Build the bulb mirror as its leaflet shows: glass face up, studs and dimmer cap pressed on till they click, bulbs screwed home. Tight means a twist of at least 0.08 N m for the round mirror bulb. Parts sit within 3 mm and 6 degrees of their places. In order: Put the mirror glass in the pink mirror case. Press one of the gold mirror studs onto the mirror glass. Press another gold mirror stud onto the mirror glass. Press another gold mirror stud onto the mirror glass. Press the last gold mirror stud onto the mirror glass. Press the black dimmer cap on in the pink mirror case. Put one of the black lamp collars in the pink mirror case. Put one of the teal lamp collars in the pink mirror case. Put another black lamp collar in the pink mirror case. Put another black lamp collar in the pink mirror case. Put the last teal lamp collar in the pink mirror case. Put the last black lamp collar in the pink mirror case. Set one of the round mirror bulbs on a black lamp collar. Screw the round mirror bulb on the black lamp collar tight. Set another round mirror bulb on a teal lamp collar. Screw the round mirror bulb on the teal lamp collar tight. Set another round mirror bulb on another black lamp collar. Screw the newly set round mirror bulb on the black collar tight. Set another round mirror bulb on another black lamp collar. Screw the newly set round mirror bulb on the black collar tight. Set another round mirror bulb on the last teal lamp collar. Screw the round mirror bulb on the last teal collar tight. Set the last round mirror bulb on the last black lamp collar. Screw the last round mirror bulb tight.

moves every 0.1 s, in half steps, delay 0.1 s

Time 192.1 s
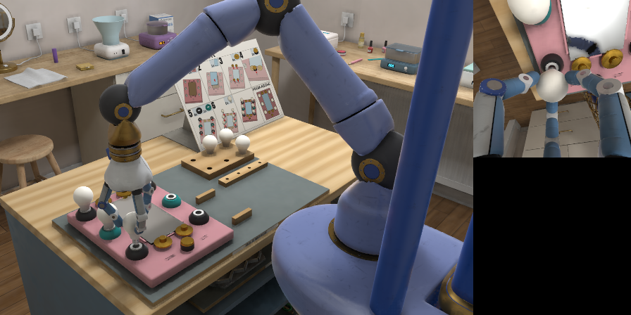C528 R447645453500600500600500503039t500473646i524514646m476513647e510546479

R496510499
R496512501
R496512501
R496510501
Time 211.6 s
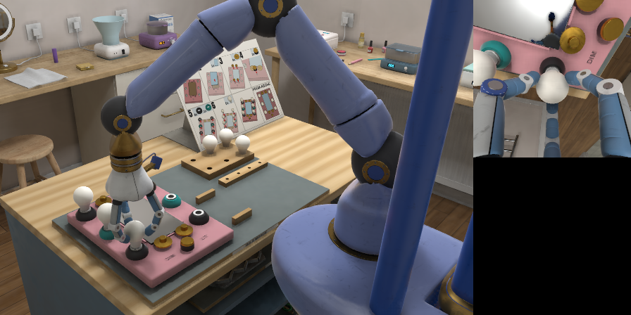C528 R447650453500600500544500410038t500473647i524514646m476514646e508545472

R496502499502612498500
R496502499500612500500
R498502500500614500500
R498502500500614500500
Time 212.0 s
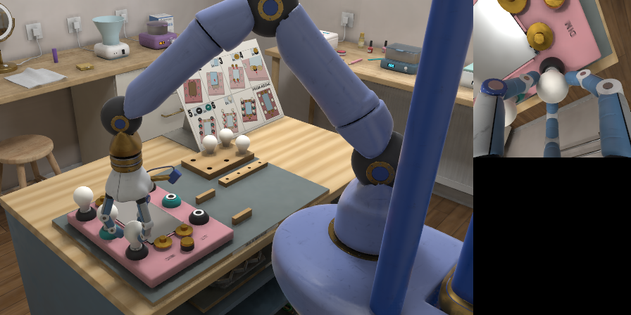C528 R447650453500600500460500408038t500473647i524514646m476514646e508543465

R496502499500612500500
R496502501500612498500e525472445
R496502501500614498500
R496502499502614500500i486489493
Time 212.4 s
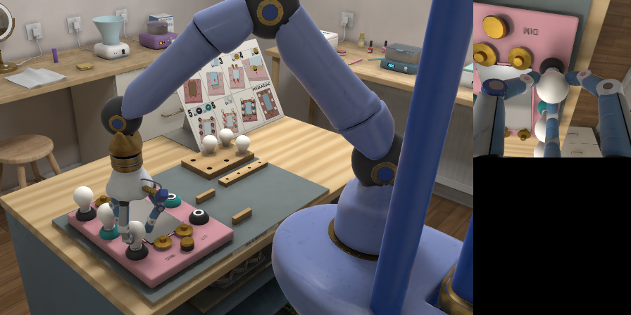C528 R447651453500600500404500471038t500474647i524515646m476514646e507542458

R496502501502612500500
R496502501500612500500
R496502501500614500500
R496502501502614500500
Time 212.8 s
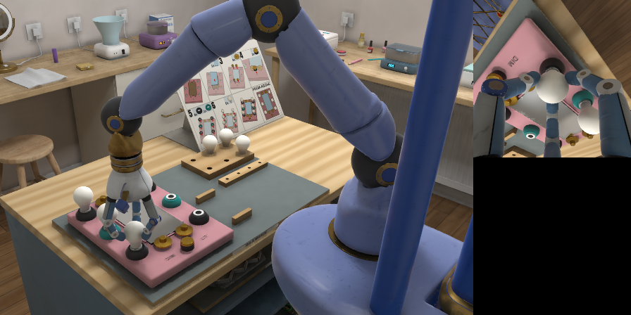C528 R447651453500600499423500563038t500474647i524514646m477514646e507542450

R496502501502612500500i485490493m515489492
R496502501502612500500
R496502501502614500500
R496502501502614500500
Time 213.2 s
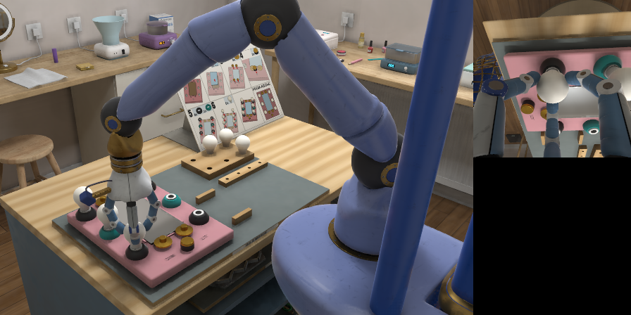C528 R447651453500600500498500600038t500474647i524514646m477514646e506543443

R496502503500614500500
R496502503502614500500
R496502503502610500500
R496502501502596500500
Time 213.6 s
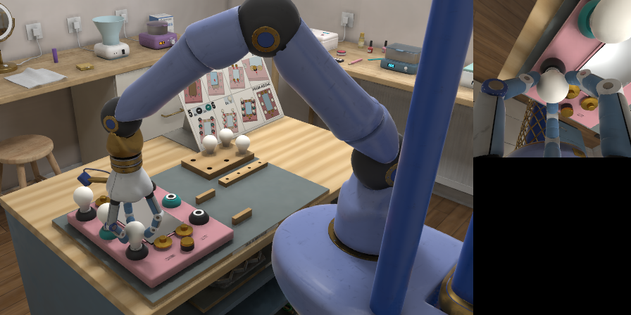C528 R447651453500600500575500566038t500474647i524514646m477514646e505544437

R496500503502584500500
R496500503502578500500m514488493
R496502503500576500500
R496502503500576500500
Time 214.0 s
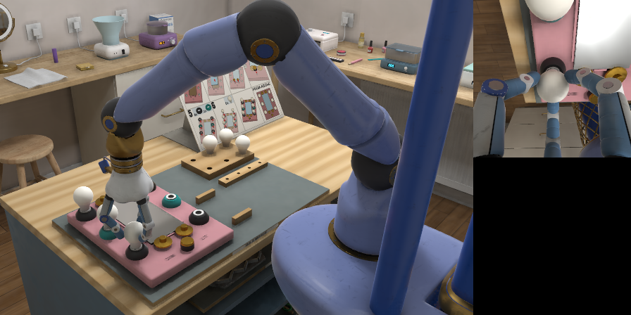C528 R447651453500600500598500518038t500474647i526511646m479514646e505546433

R497502505502572498500i480496492m510487494
R498504502500470500500i480500493m508484494
R498506502i479503494m507481494
hold
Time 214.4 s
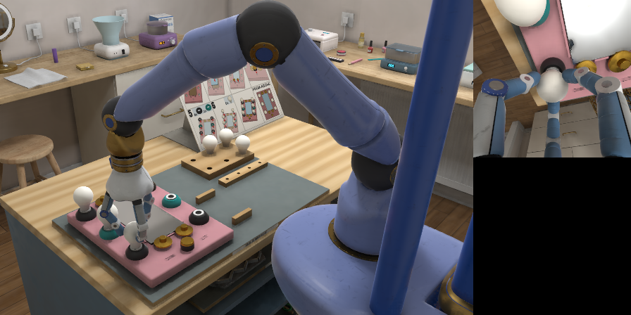C528 R447651454499600499600501509036t500474647i522511645m475513646e505546432

Ri486498495m514487493
hold
Rt500507498i493499498m507493497
R497504496t500501500i499500500m500499500
Rt500499500i501501500m499500500
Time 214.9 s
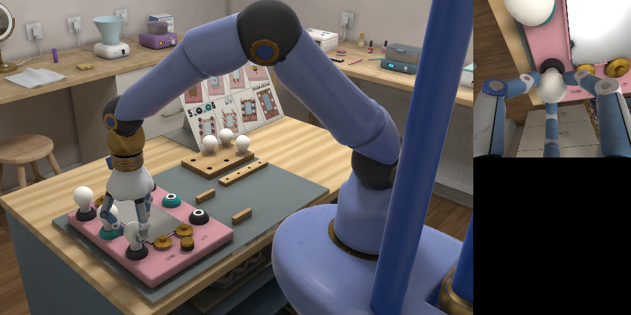C528 R447650453499600499600501509037t500474647i522511645m475513646e505546432

Rt500499500i501501500m498501500
Rt500498499i501502499m498501500
Rt500498499m497501500
R496492501500498498500t500490499i506506500m493505500
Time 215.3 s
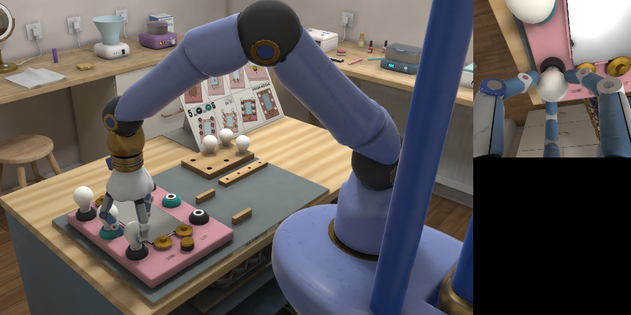C528 R447651453499600499600501509043t500471647i526512645m473514646e505546432

R496472501t500490500i508508501
R498462514502490498500t500493500i507506501m496503500
R504460540502474498500t500499500i503502501
R511470565500454498500m500501500
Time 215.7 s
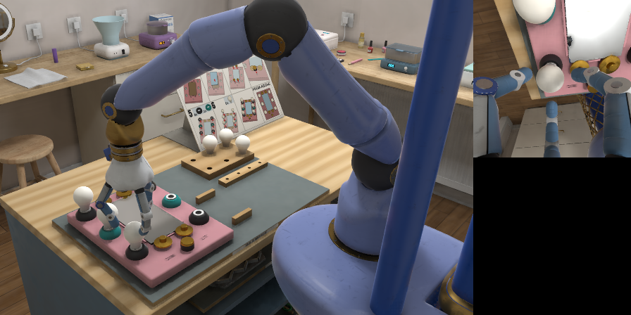C528 R448644455500600500599500516059t500462647i532519646m467518646e507544433

R518484586500434500500
R520494598500420500500
R521498602500412500500
R521502602500406500500
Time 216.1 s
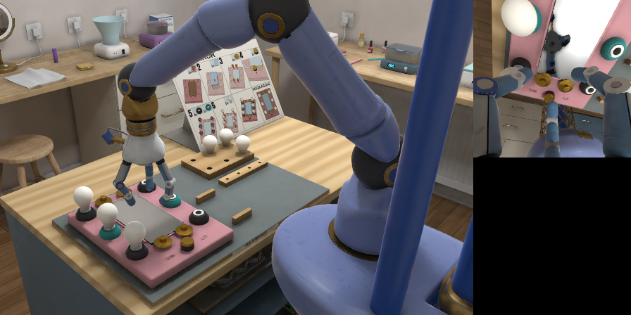C528 R453640474500600500578500563059t500463647i532519647m468519646e509540444

R522502598500404500500
R520500596500402500500
R517502592500400500500
R517502590500400500500
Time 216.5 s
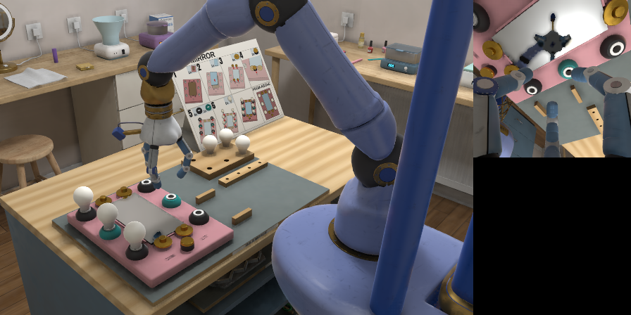C528 R458640495500600500515500599059t500463647i532519647m468519646e510540458

R518502588500402500500
R518502588500402500500
R518502588500400500500
R518502586498400500500
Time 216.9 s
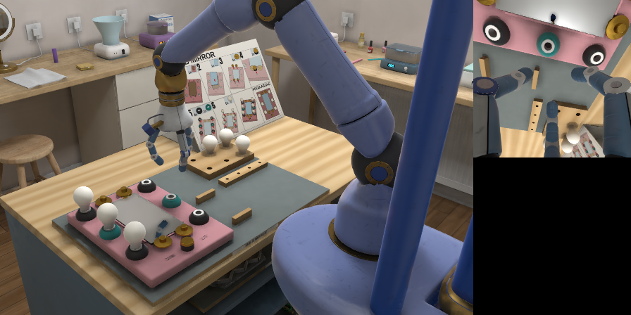C528 R463640514500600500442500582059t500463647i532519647m468519646e512542472

R518502586498402500500e539482526
R517502590500402500500e539484526
R517502590500400500500
R519502594500400500500
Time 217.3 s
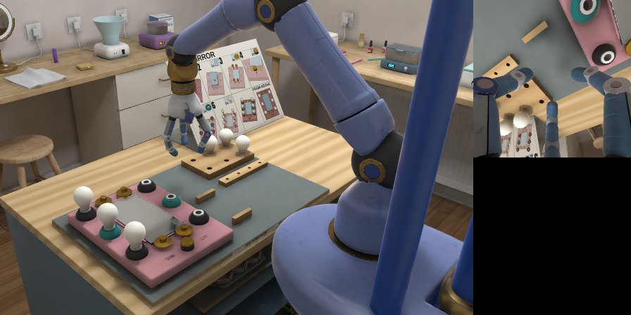C528 R468640533501600499402501520059t500463647i532519647m468519646e514546484

R518502596500400502500
R518504598500402502500
R519506602500404502500
R519512604500410500500
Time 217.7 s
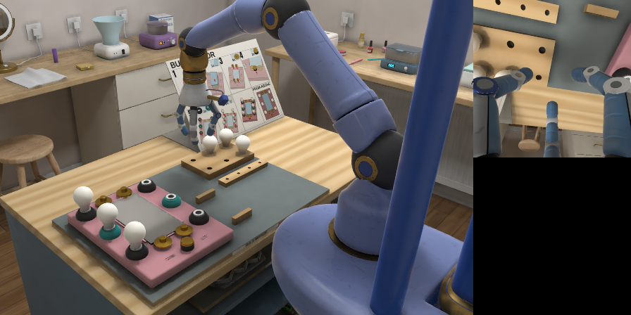C528 R473640553501600500415500447059t500463647i532519647m468519646e518553499

R516520601500418500500
R512528587500432502500
R507538570500446502500
R502540548502462502500
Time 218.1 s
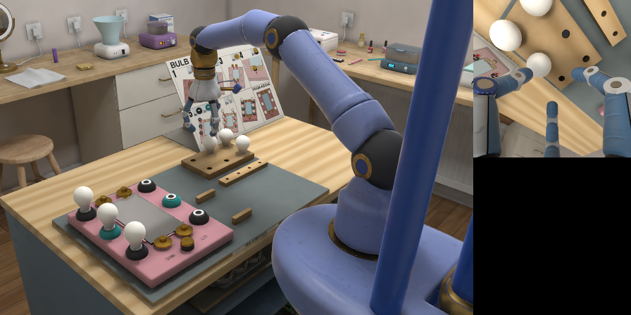C528 R478646573501600499462499408059t500463647i532519647m468519646e521571515

R495538529502476502500
R493524517502488502500
hold
R493504509
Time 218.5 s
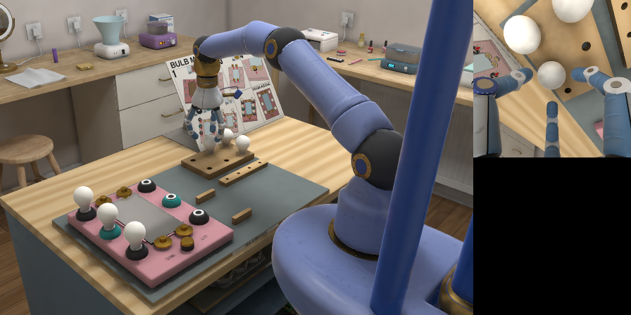C528 R479652576500600500473500404059t500463647i532519647m468519646e522575517

hold
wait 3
R494504511
hold
hold
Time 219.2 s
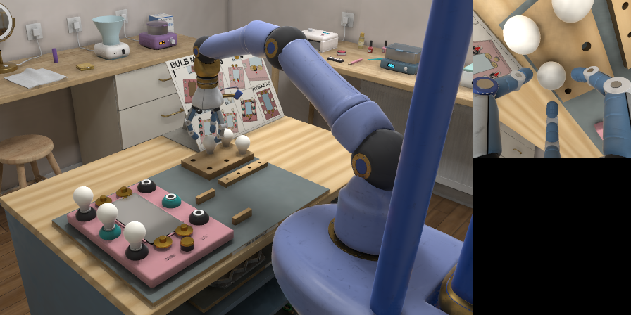C528 R479652576500600500473500404059t500463647i532519647m468519646e522575517

hold
R496518511t500505500i496498500m503498500
R498534511
R498530511t500505500i496498500m503498500
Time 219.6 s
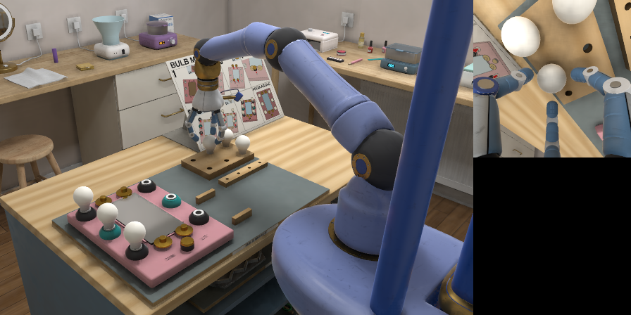C528 R479655576500600500473500404055t500465647i531518647m469518646e522575517

R496516511t500505500i496498500m503498500
Rt500505500i496498500m503498500
Rt500505500i496498500m503498500
Rt500505500i496498500m503498500
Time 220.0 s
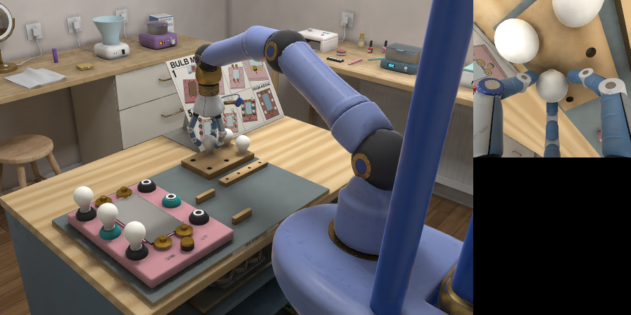C528 R479657576500600500473500404045t500471646i526515646m472516646e522577517

Rt500505500i496498500m503498500
Rt500499500i500499500m503498501
Rt500501500i499499500m500500501
R491496510t500505498i495496498m504498499
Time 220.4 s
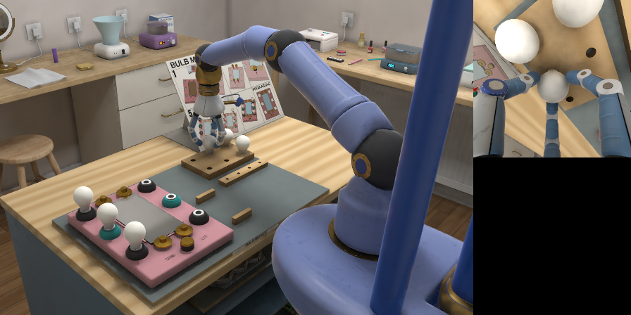C528 R479657576500600501473500404041t500472647i525515647m475515647e522576517

R493486509t500509497i490495496m507496497
R493474509i491495497
R491466510500498500500
R487456504500494498500t500506498
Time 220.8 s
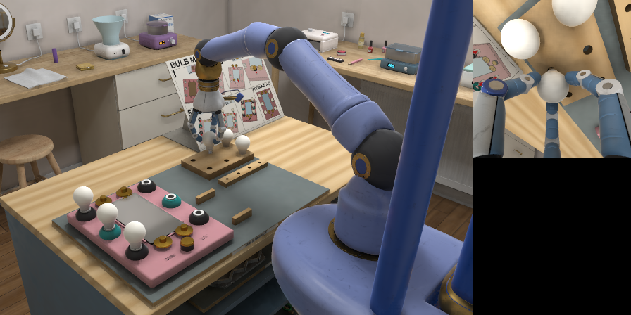C528 R479652576500600501473501404038t500475646i524514646m475514646e522574517

R481450493498486498500i493495497
R469456473498474500500
R458470456498466500500
R453482451500462498500
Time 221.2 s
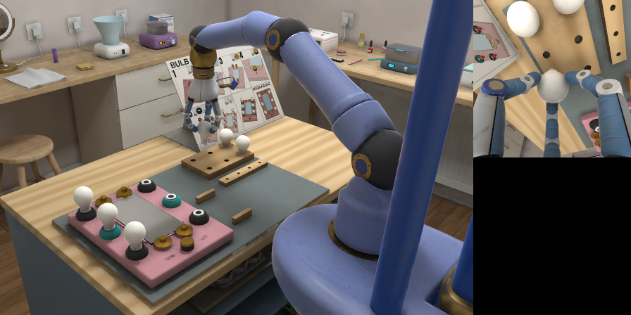C528 R475643570500600500487500401038t500475646i523514646m475514646e522570514

R455490451500460498500
R458494454498460500500
R460498456498460500500
R461500458498460500500m508496497
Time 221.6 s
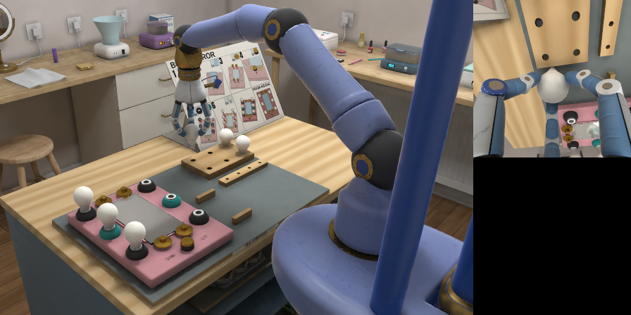C528 R467641558501600501517501401038t500475646i523514646m475514646e520563509

R461500458498460500500
R461500458498462500500t500507498i492494497m508495497
R461500458498462500500t500506498i493495497m507496497
R461500458498462500500
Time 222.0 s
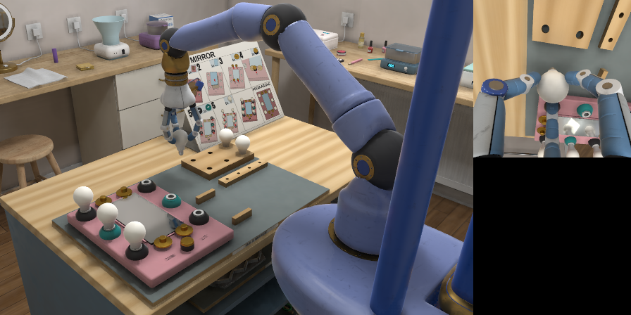C528 R459641546501600500549500413038t500474647i524514646m475514646e518560505

R461502458498460500500i492495497
R458502456498460500500i493495498
R458504452498460500500i492495497
R455504451498462500500i493495498e512450460
